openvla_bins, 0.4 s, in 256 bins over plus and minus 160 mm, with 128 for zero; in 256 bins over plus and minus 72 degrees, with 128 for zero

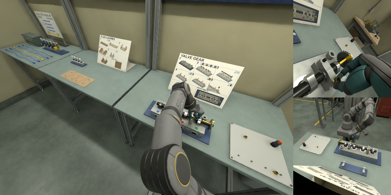R 254 110 584, 0 71 71, 97 16 -17, 2, tips 11 29 104, 13 49 105, 6 38 53. Base. Camera 596, 0 -71 -71

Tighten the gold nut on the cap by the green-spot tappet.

128 128 128 128 128 128 34 127 118 129 127 136 129 128 128 129 128 128 128
